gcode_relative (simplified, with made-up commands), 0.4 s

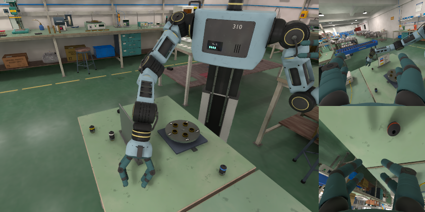R 670 -107 88, 47 12 -87, -51 84 -16, 40, tips 19 -29 131, 19 28 131, -19 28 131, -19 -28 131. L 310 291 476, 49 -87 -7, -87 -48 -16, 112, tips 19 66 131, 19 -66 131, -19 -66 131, -19 66 131. Base. Camera 975 134 596, -76 -40 -51, -47 88 2

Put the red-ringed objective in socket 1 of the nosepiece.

T1 G91 G1 X-49.2 Y-7.3 Z-8.6 A6.2 B2.7 C-17.3 S40.8
T2 G91 G1 X-0.6 Y-0.8 Z0.3
